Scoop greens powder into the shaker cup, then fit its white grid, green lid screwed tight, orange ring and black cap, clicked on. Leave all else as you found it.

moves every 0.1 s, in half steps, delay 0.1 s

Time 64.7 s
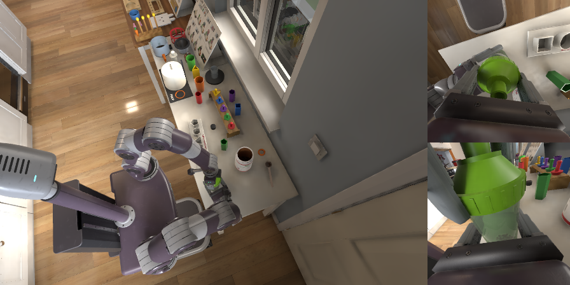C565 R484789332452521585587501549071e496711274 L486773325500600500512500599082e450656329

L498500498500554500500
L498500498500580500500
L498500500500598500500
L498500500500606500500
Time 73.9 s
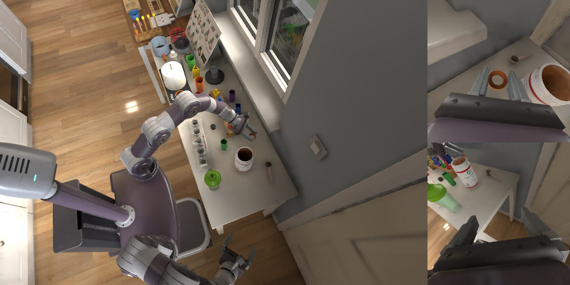C565 R520759255542557570586500449094e470663225 L540769382570561464453502412041e462679374

L458416435517524504500
L452432420515528506500
L447444411515530506500
L444452405515530506500
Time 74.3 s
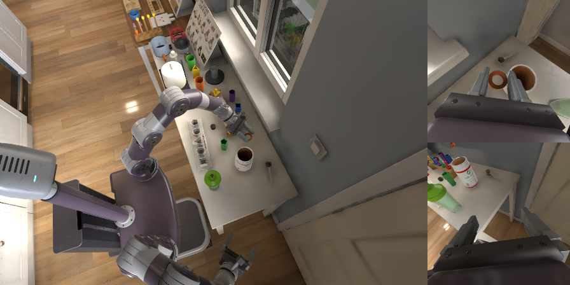C565 R520759255542557570586500449094e470663225 L532753368562568461439510421041e454663363

L442454403515532506500
L444454405515534504500
L444454407516534502500
L442456407516536500500
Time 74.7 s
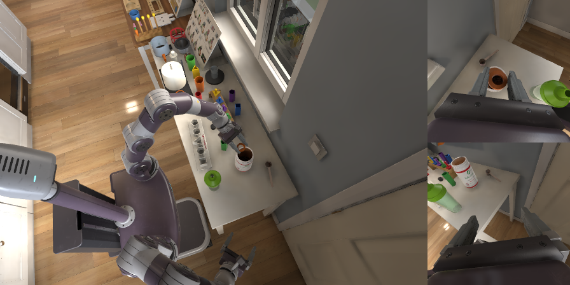C565 R520759255542557570586500449094e470663225 L521744348551574457423517438041e445652350

L436464406516538502500
L429478411513536506500
L428502432502530526500
L426524452492522544500
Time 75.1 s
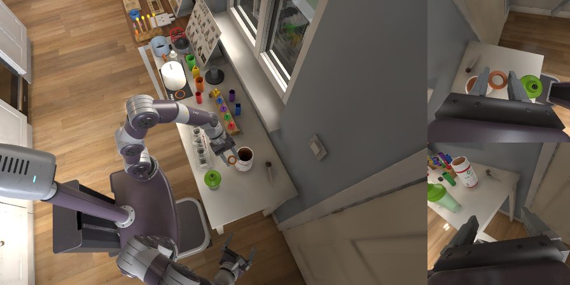C565 R520759255542557570586500449094e471663225 L508738330538580454410520461041e437646341

L425548468493512537500
L424560475
L432554477
L445540482
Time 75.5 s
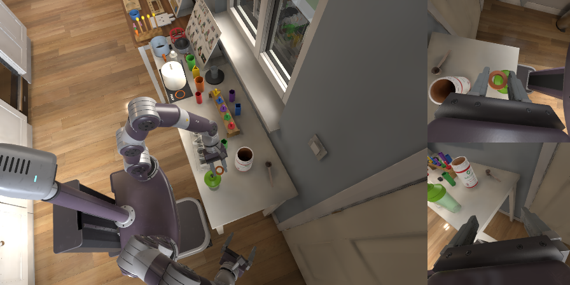C565 R520759255542558570586500449094e470663225 L493748323518584449406500467041e439647341

L468522490
hold
hold
hold
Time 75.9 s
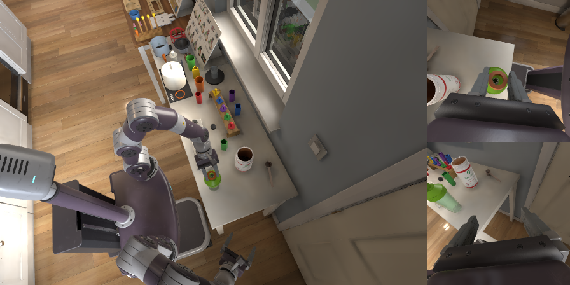C565 R520759255542557570586500449094e470663225 L487753321518584449406500467041e438647341

hold
hold
hold
L502510498498500500500
L504522497
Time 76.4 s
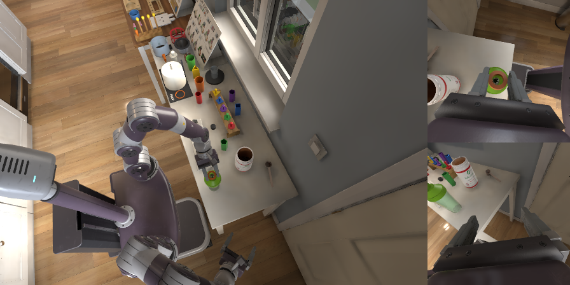C565 R520759255542557570586500449094e470663225 L487753321518584449406500467041e439648341

L502520500
L499510504
L495500507
L495498507
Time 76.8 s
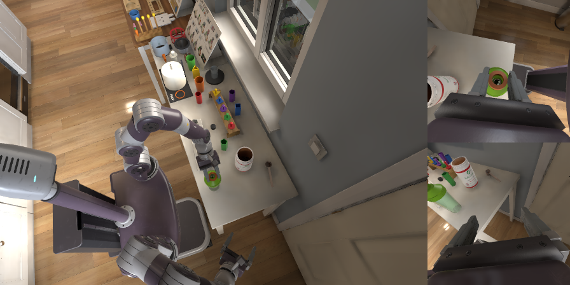C565 R520759255542557570586500449094e470663225 L488756321518584448406499467041e442650342

L497498507498500498500
L497500507493500497500
L497500505485500494500
L497500505475500492500
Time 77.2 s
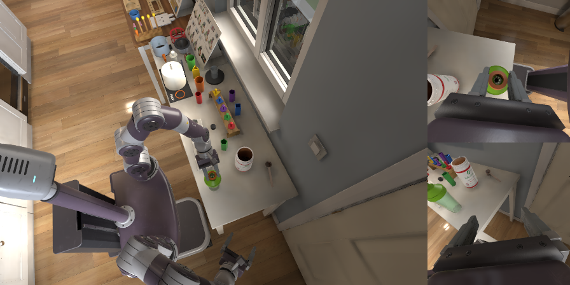C565 R520759255542557570586500449094e470663225 L488756322519582445406500467041e443651344

L497500505470500490500
L497500505468500488500e529528546
L499502504470498490500
L498504502475498492500
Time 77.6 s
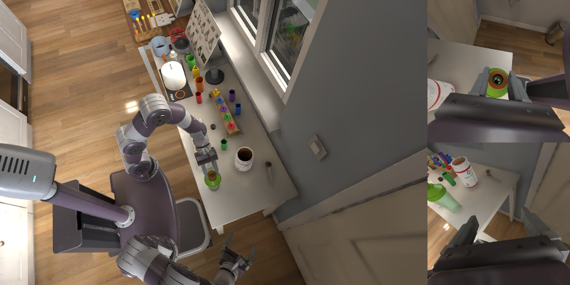C565 R520759255542557570586500449094e471663225 L487756323525566429406500467041e448656353

L498506498485500494500
L498508498493500497500
L498514498
L498520500
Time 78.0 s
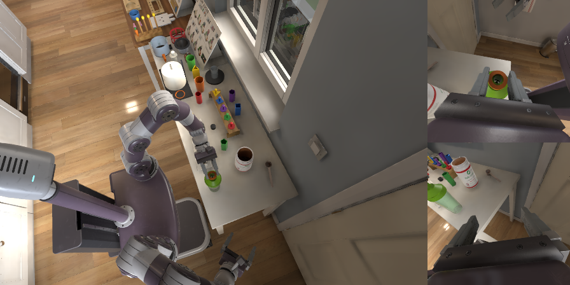C565 R520759254542557570586500449094e471663225 L487757323528556422406500467041e451660357

L498524500
L498526500
L498518500
hold
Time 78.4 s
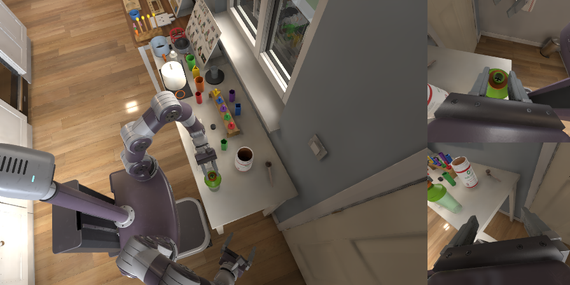C565 R520759255542557570586500449094e471663225 L488761323527556422406500467041e453663359

L496506501
hold
hold
L498502502508500503500
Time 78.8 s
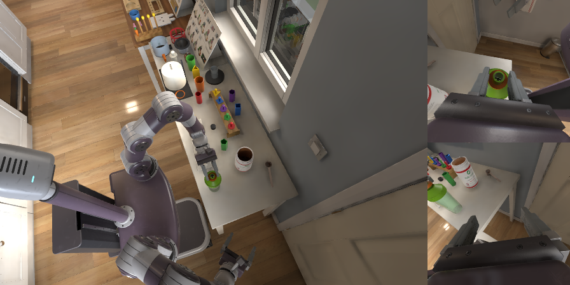C565 R520759254542557570586500449094e471663225 L487761322528556422406500467041e453663359

L500500502513500504500
L500500500515500506500
L498500500515500504500
L498502500510500503500
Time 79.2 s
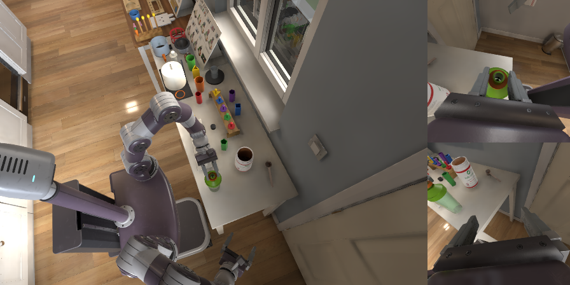C565 R520759255542557570586500449094e471663225 L488761323526562426406500466041e451660355

L498506500
L498508502
L498510502
hold
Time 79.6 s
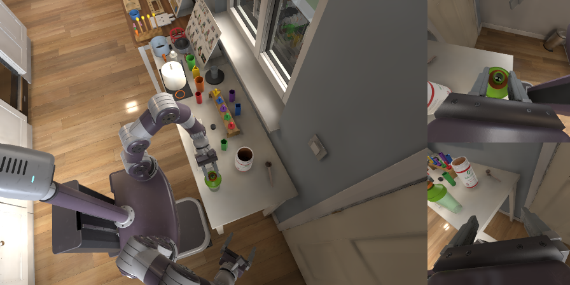C565 R520759254542557570586500449094e471663225 L488761322526564428406500466041e451660355

hold
L498502502504500501500
L498500502506500501500
L500498500
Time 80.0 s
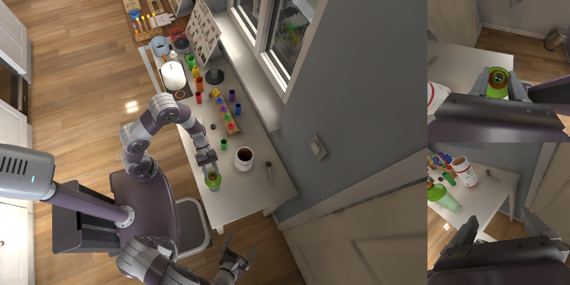C565 R520759254542557570586500449094e471663225 L488761323526565429406501466041e450659354

L500500500502500502500
hold
L498504500
L496506501
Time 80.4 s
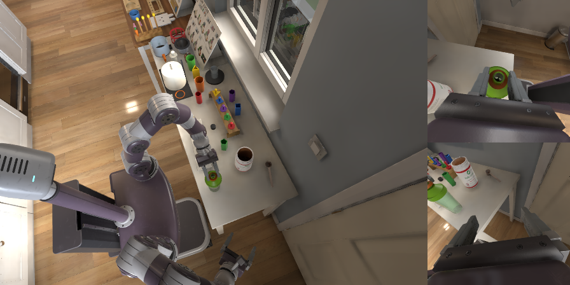C565 R520759255542557570586500449094e471663225 L488761323525566429406500466041e451659354

L496508501
hold
hold
L500504502502500502517
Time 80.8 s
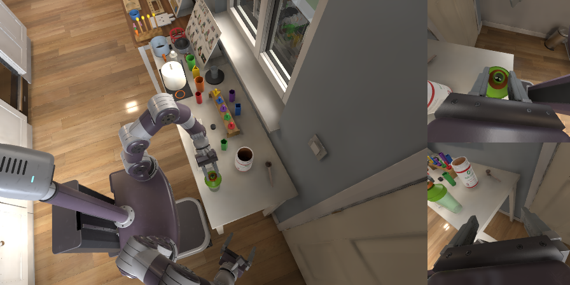C565 R520759254542557570586500449094e471663225 L488761322526565429406500466041e451659354

L498502502
L500498500
hold
hold
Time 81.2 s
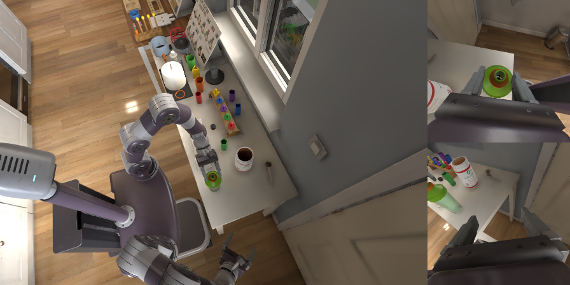C565 R520759255542557570586500449094e471663225 L488762323525566429406500466058e451659353

hold
hold
L496478503
L497460508
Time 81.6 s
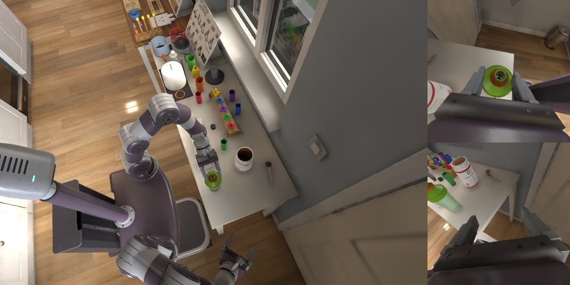C565 R520759255542557570586500449094e471663225 L488761322525566430406500466058e450658353

L496470539
L494494572
L495518594500496500500
L496536602502490502500
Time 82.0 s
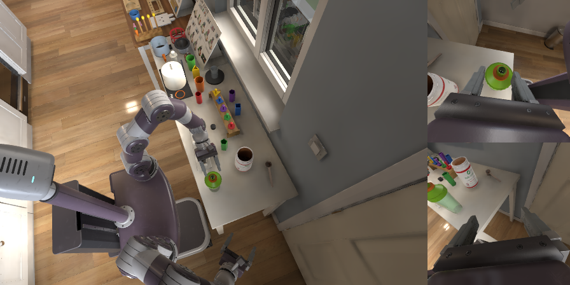C565 R520759254542557570586500449094e471663225 L487757332525566430406500466058e447658359

L499544603507472509500
L499544603510452515500
L499544607513440518500
L498544609515436520500
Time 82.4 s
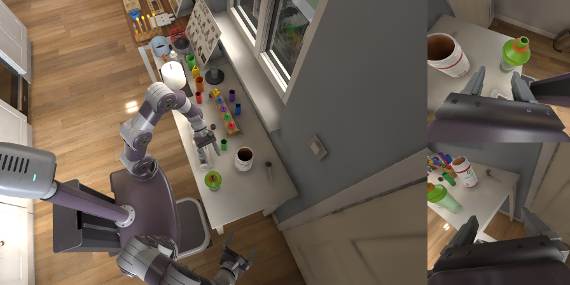C565 R520759255542557570586500449094e471663225 L487766354536571440417496444058e444662370

L498544611515436520500
L498544611515436520500
L496544610515438520500
L494544612515438520500
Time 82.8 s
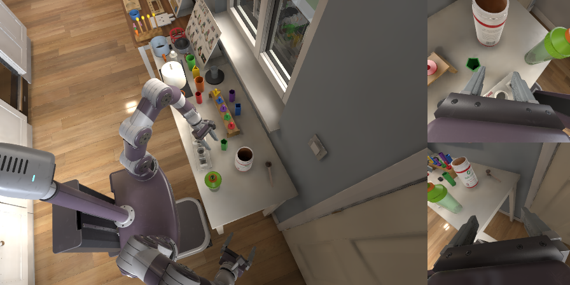C565 R520759255542557570586500449094e471663225 L487775377547582466450493414058e442665375

L492544612515436520500
L492542610515440518500
L491540606512456512500
L492538598509474507500
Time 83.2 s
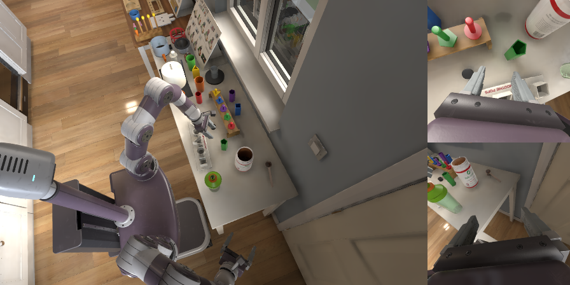C565 R520759255542557570586500449094e471663225 L486784400544590493491497400058e443670381

L493532580505488503500
L496522559
L497512533
L497502510
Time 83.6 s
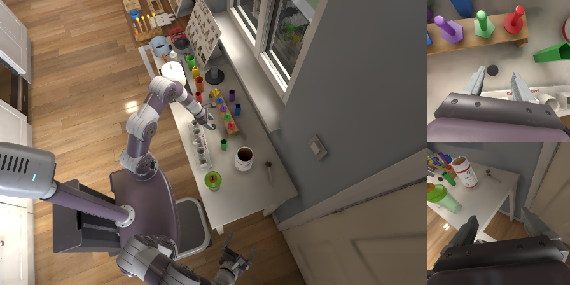C565 R520759255542558570586500449094e471663225 L485790415542591498498499400058e442677388

hold
hold
hold
hold
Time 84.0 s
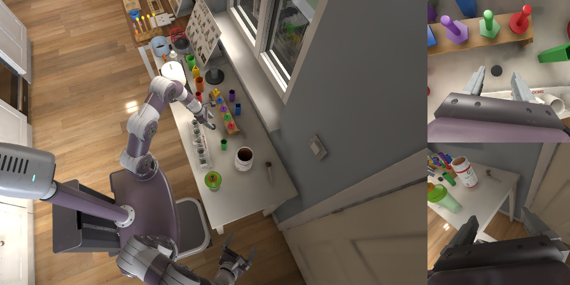C565 R520759255542557570586500449094e471663225 L485790415542591499499499400058e442677388

hold
hold
L500498498
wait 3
L508518499502500500492
L516540502
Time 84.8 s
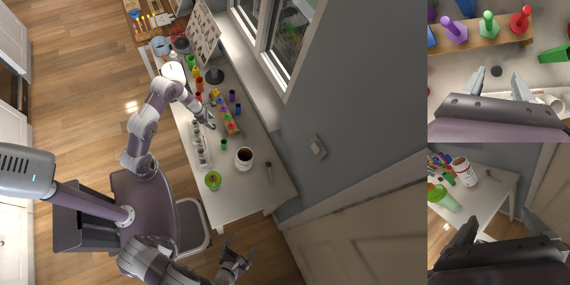C565 R520759255542557570586500449094e471663225 L485790415542591499499500400053e443678389

L518552501
L512550502500498500500
L506538499
L500524498
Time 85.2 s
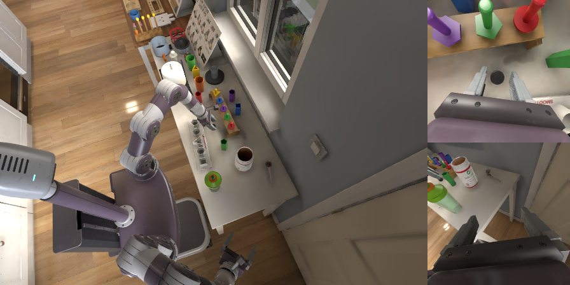C565 R520759255542558570586500449094e471663225 L489801416542591499499500400050e447687391

L498510498
hold
hold
hold
L500498498500500500460
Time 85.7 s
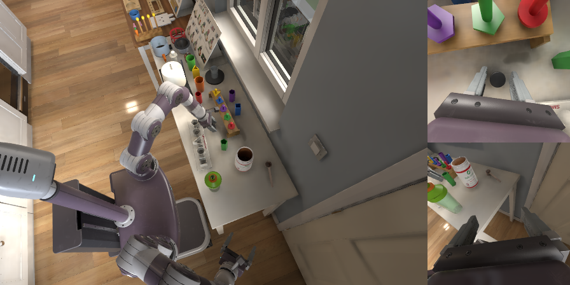C565 R520759255542557570586500449094e471663225 L489803416542591500499500400050e447688391

L498498498500500500460
L498498500500500500460
L498498500500500500490
L500498498500500500490
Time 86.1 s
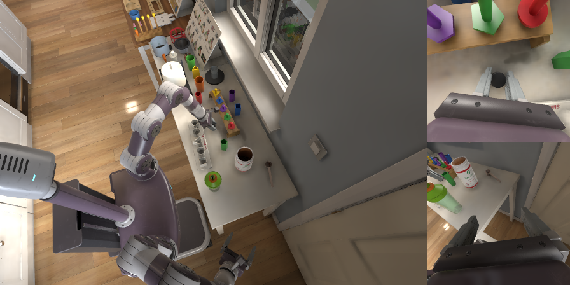C565 R520759255542557570586500449094e471663225 L489803416542591500500500400032e447688391

L500498498502500500490
hold
L498498498500500500500
L498498498
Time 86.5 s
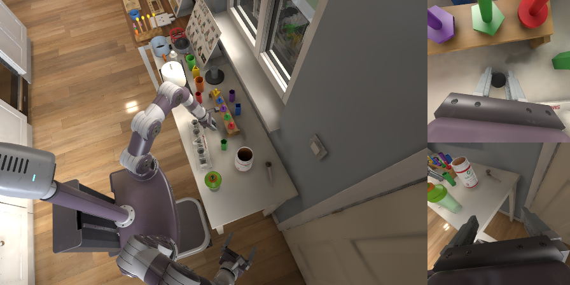C565 R520759255542557570586500449094e471663225 L489803416542591500500501400032e447688391

hold
hold
L500474498
L499446492500504498500
